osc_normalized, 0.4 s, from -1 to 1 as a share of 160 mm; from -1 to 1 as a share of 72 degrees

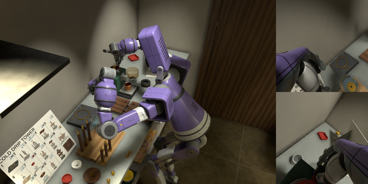R 583 -332 215, 1 0 -100, 10 -99 0, 15, tips 13 31 124, 24 61 125, 6 61 125, -10 42 56. L 419 251 384, 0 0 -100, -99 15 0, 43, tips 15 -18 124, 24 -75 126, 6 -76 125, -10 -40 66. Base. Camera -230 1179 1313, 30 -71 -64, -92 -39 1

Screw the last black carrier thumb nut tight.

[0.004, -0.006, -0.003, -0.002, -0.002, 0.259, 0.56, -0.004, -0.037, 0.002, 0.001, 0.031, 0.002, 0.000, 0.022, 0.004, 0.000, 0.000, 0.000, 0.000, 0.000, 0.000, 0.000, 0.000, 0.000, 0.12, 0.000, 0.000, 0.000, 0.000, 0.000, 0.000, 0.000, 0.000, 0.000, 0.000, 0.000, 0.000, 0.000, 0.000, 0.000]
